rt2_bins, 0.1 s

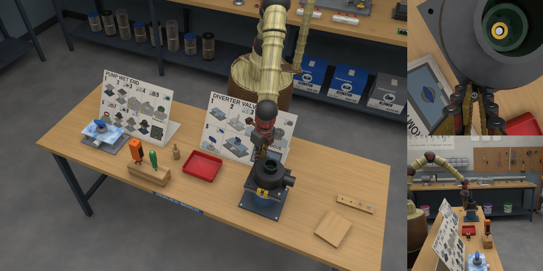R 621 -62 177, 0 0 -100, 68 -74 0, 7. Base. Camera 1516 -243 1259, -69 -4 -72, -4 100 -2

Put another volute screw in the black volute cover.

0 128 127 128 128 128 128 221 128 128 128
